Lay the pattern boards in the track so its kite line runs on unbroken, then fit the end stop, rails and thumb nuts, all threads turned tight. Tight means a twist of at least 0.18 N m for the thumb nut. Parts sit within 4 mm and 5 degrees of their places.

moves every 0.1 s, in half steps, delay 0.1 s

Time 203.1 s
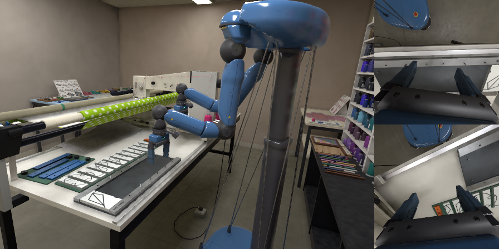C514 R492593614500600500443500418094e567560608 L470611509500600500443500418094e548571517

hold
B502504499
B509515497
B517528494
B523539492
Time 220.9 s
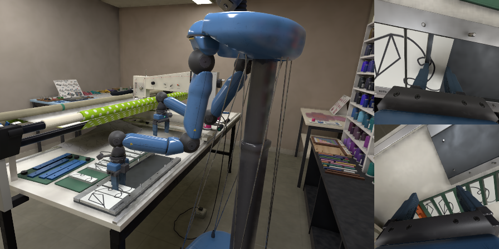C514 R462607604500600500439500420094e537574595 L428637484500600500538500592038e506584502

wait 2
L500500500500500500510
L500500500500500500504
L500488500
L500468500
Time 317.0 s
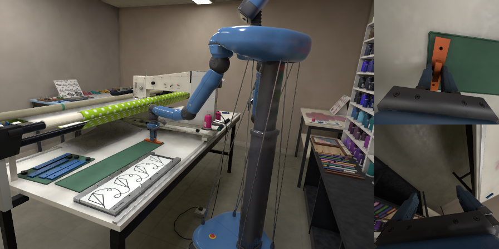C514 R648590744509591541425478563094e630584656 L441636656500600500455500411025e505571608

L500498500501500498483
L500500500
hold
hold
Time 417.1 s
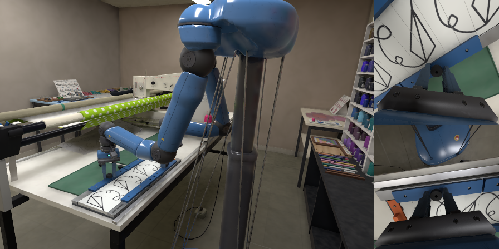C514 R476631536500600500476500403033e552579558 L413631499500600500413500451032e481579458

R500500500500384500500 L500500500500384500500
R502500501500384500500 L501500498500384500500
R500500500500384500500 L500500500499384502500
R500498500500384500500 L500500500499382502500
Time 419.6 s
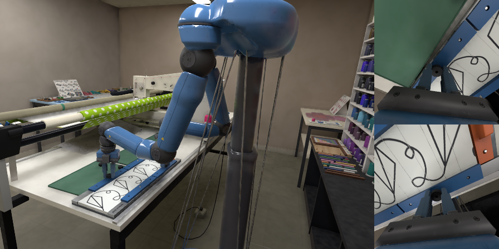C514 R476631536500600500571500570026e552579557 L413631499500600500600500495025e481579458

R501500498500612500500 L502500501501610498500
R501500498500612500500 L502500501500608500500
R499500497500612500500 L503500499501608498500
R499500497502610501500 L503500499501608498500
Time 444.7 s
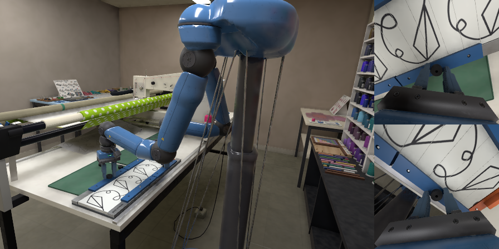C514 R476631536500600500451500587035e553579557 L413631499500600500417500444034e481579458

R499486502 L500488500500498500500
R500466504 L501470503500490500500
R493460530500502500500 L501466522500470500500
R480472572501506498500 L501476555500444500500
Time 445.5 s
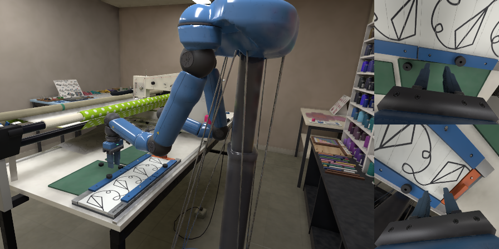C514 R469623561501600499457501590035e547581545 L414624518500600499468499405034e476575467

R485496632502512501500 L501506593502412501500
R498498627504512502500 L501518578502426501500
R505500608502510501500 L503528556503444499500
R507500576502508501500 L504532530502468501500
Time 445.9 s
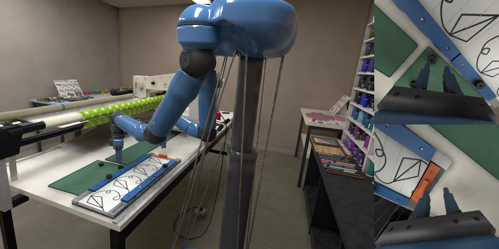C514 R467622589501600499465501594035e530584543 L414627537500600499528499404034e471567479

R504498544 L500530509502488501500
R502498519502502501500 L500518500
L501508498
hold
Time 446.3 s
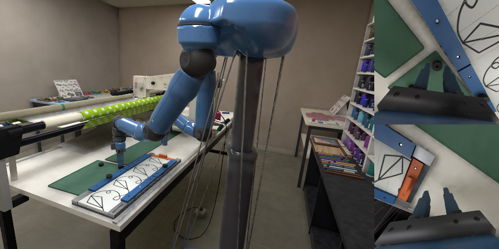C514 R468622598500600500468500595035e525584546 L414633540500600500537500407034e469565482

L500500500
hold
hold
hold
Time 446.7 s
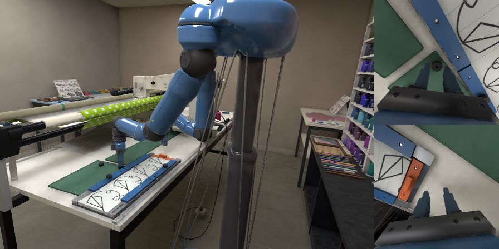C514 R468622598500600500468500595035e525584546 L414633540500600500537500407034e469565482

L500510500
L500522500
L502526501
L502522501
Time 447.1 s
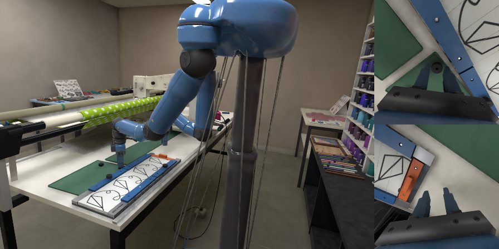C514 R468622598500600500468500595035e525584546 L414637540500600500537500407034e469565483

R500500500 L500512500
hold
hold
L501500498500502500483
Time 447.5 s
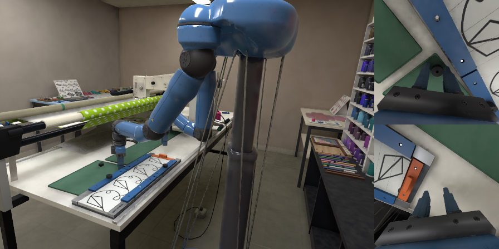C514 R468622598500600500468500595035e525584546 L414639540500600500537500407034e469564483

hold
hold
hold
hold
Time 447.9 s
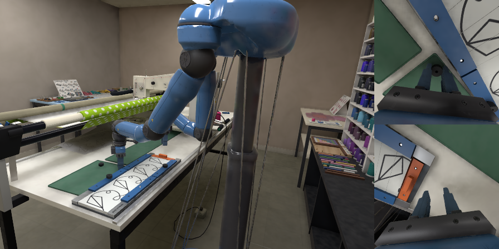C514 R468622598500600500468500595035e525584546 L414639540500600500536500407026e469564483

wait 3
R488500492500482500500 L500480500
R473500483500460500500 L503456499
R456500471500436500500 L517432488
R443502462500414500500 L535420472498502499500
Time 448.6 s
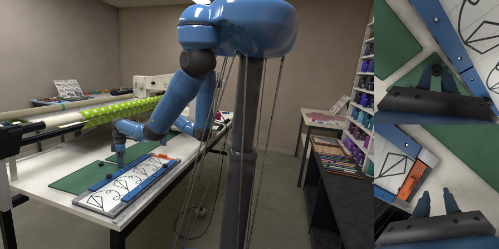C514 R464622595500600500449500586035e523584547 L415632540500600500536500407026e471567481

R437502460500404500500 L561446449498504499500
R435500459500402500500 L586480428498504499500
R436500457499402502500 L600496418498506499500
R436500457499404502500 L600500418498506499500
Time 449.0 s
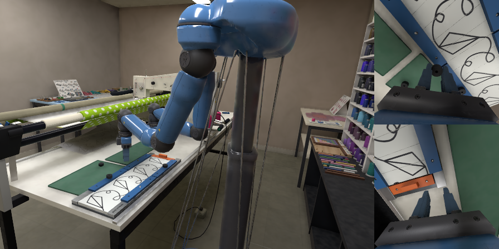C514 R451623587501600500408500538035e519584550 L427622529499600500534500406026e481575471

R436500457500404500500 L600500417499506497500
R435502459500402500500 L600500418501506498500
R435502459498402499500 L593500424500504500500
R435500459498404499500 L585500431498504499500
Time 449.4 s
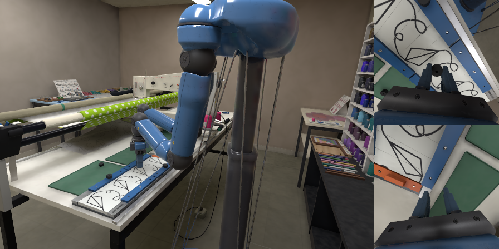C514 R437623578500600501406500465035e510584553 L449622511499600501529501404026e499583452

R435500459499404502500 L563500450
R435502459499402502500 L539502468499502497500
R435502459500402500500 L517502486
R434502461500402500500 L503500497
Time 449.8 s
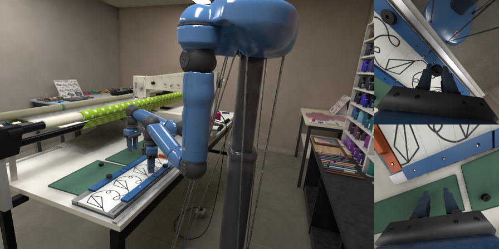C514 R422623569500600500455500411035e499581553 L463622500500600500527500404026e510584439

R434502461499402502500
R435502459497404501500 L500500500
R436500457500404500500
R436500457500402500500
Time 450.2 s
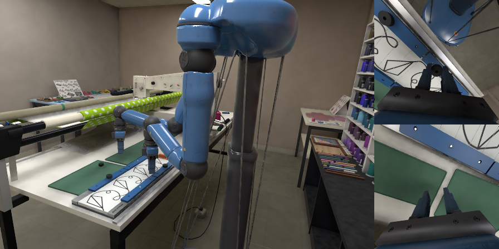C514 R407624560500600500528500404035e486577552 L463622499500600500527500404026e511584439

R437500460499402502500
R437502460499404502500
R443512462500414500500
R452524471500428500500
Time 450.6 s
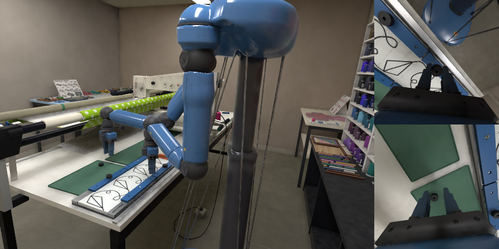C514 R393625550500600500586500449035e473570549 L464622499500600500527500404026e511584439

R471532482499454502500
R488534492499478502500
R497526497
R500514500
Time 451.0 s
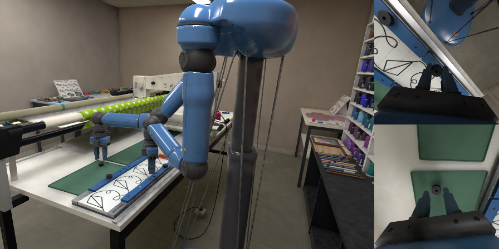C514 R386631546500600500599500485035e465565548 L463622499500600500527500404026e511584439

hold
hold
hold
R502510501
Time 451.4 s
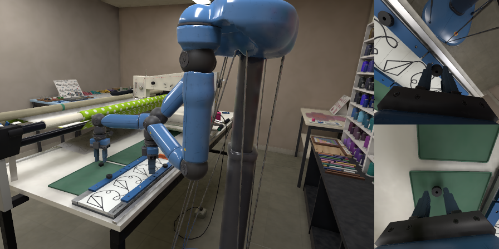C514 R386633546500600500599500485035e465565548 L464622499500600500527500404026e511584439

R502522501
R502526501
R500520500
R500512500
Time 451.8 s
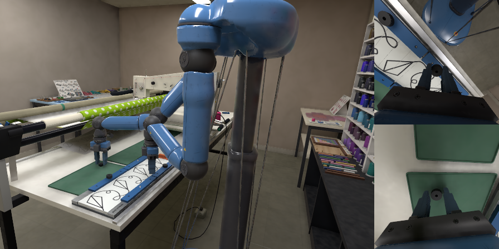C514 R386638546500600500599500485035e465564548 L464622499500600500527500404026e511584439

hold
hold
R500498500500500500483
hold
R500500500
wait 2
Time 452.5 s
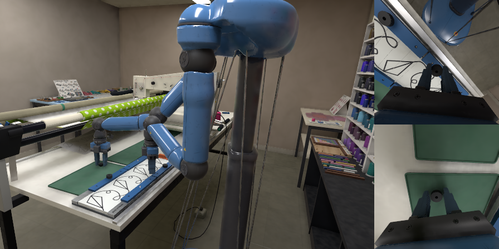C514 R386639546500600500599500485035e464564548 L464622499500600500527500404026e511584439

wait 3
R500500500500500500492
hold
hold
R500484500 L498500495499484502500
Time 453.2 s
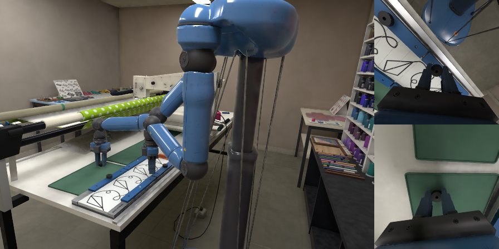C514 R386639546500600500599500485025e464564548 L464622499500600500527500404026e511584439

R500464500 L495502487499464502500
R503444499 L491502476500438500500
R503434499 L490502469500416500500
R501444498 L490502464500408500500
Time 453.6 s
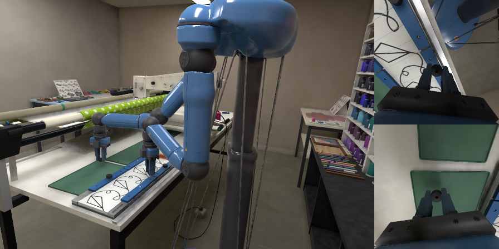C514 R386630546500600500599500485025e466565548 L462622495500600500560499420026e512584437

R500464500 L490504464499406502500
R500484500 L487506465499404502500
L487504467500404500500
L489502466500406500500
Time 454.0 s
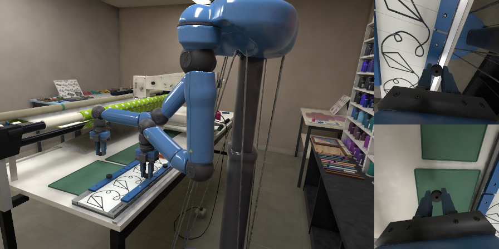C514 R386623546500600500599500485025e466566548 L459623487500600500599500489026e516584435

L489504466499408502500
R500498500 L490504469499416502500
L492506474500428500500
L495514482500450500500
